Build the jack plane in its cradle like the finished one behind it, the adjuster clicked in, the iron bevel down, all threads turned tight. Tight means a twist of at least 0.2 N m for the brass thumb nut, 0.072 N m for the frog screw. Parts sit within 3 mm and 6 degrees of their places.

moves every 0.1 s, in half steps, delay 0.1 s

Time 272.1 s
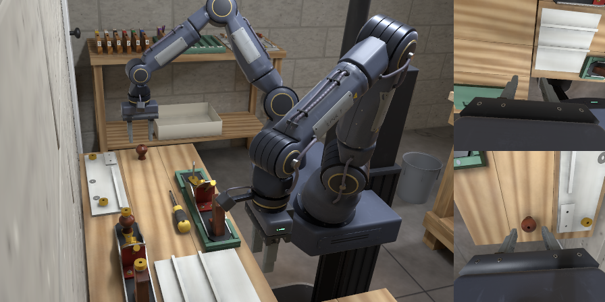C528 R438672584500600500405500470052e498568608 L523648420499600500470500595047e576553464

R504536499
R504548501
R504542501
R502528500
R502508500
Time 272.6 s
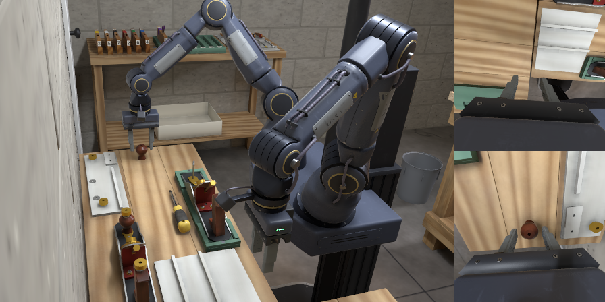C528 R438681584500600500405500470052e494571607 L523648420499600500470500595047e576553464

hold
R502498500500500500460
R502498500500500500460
R502498500500500500460
R502498500500500500460
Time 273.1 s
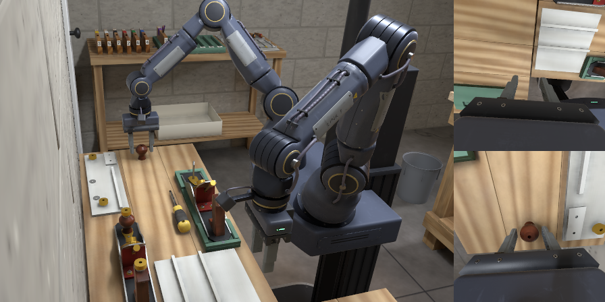C528 R438682584500600500405500470048e493572607 L523648420499600500470500595047e576553464

R502498500500500500490
R502498500500500502490
R502498500500500502490
hold
hold
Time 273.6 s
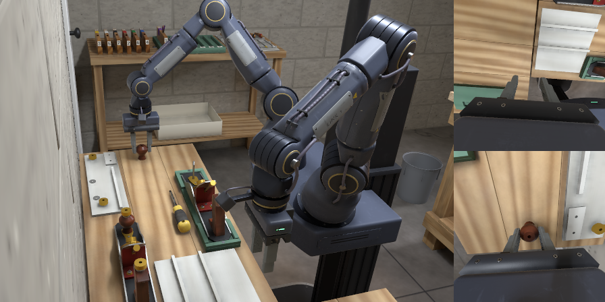C528 R439682584500600500405500470038e494572607 L523648420499600500470500595047e576553464

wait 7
R500498500
hold
hold
hold
R505474497
R512450493
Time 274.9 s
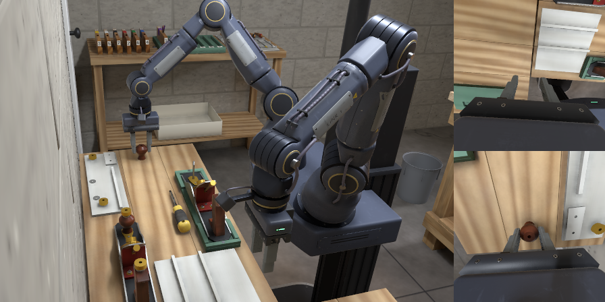C528 R438681584500600500405500470038e494572607 L523648420499600500470500595047e576553464

R535438473
R558440454
R571446441
R579448436
R579454436500500498500
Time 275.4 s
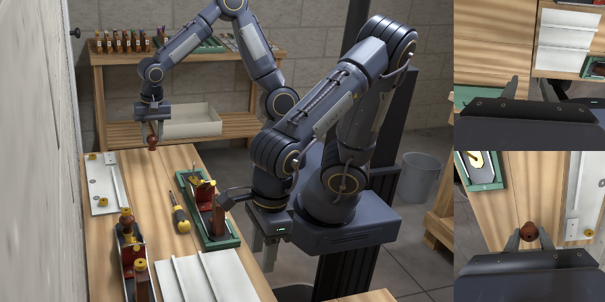C528 R451667574499600500405499470038e505563606 L523648420500600500470500595047e576553464

R579456434
R581458435
R581460435
R580460437
R576462438
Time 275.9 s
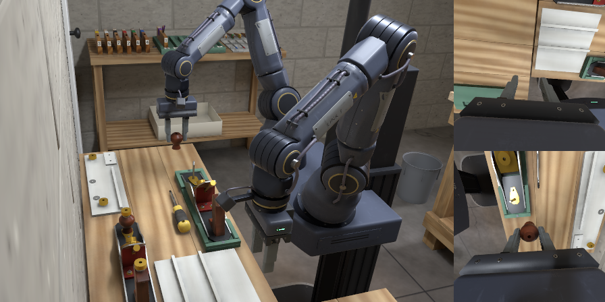C528 R471656557500600500405500470038e517557605 L523648420500600500470500595047e576553464

R561470451
R543480465
R525488481
hold
hold
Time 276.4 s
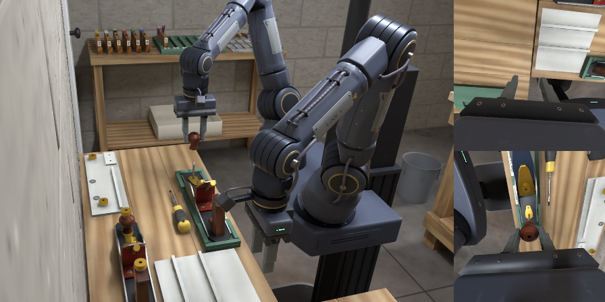C528 R483650547500600500405500470038e522555604 L523649419500600500470500595047e576553464

R501500502
R501504502
R502520500
R502540500
R502548500
R501542502
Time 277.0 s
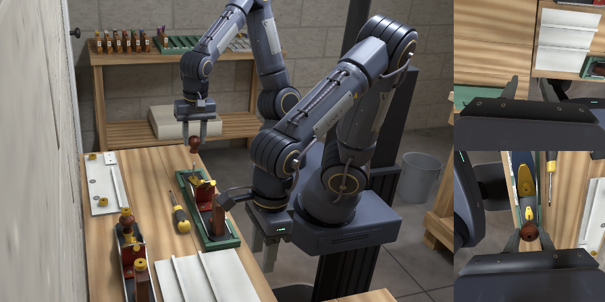C528 R483654547500600500405500470038e520555603 L523648420499600500470500595047e576553464

R501532502
R502524500
R502514500
hold
hold
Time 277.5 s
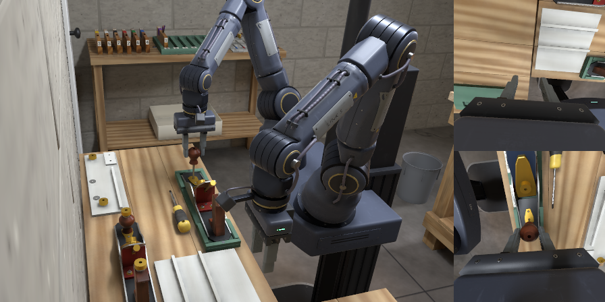C528 R483662547500600500405500470038e516556600 L523648419499600500470500595047e576553464

hold
R501522502
R500544502
R501558502
R502552500
